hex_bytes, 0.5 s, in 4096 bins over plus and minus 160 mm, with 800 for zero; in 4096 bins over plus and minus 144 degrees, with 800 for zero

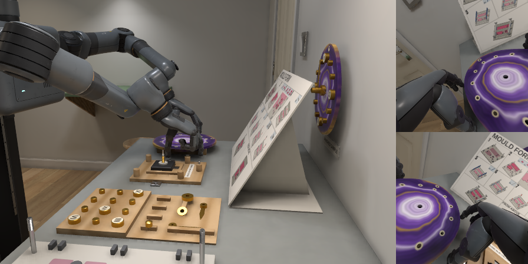R -39 303 933, 1 99 11, 100 -1 0, 55, tips 17 -3 123, 28 95 125, 6 43 74, -13 40 66. L -50 302 1159, 1 99 -12, -99 -1 -15, 82, tips 17 3 123, 28 -96 125, 6 -96 125, -17 -96 121. Base. Camera 313, 0 25 97, 100 0 0

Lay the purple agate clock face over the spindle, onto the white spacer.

8C07E380B80D8068106B58008008008008008008008008008008008008BD81B8118117FF7F426A800800800800800800800800800800800800800800800
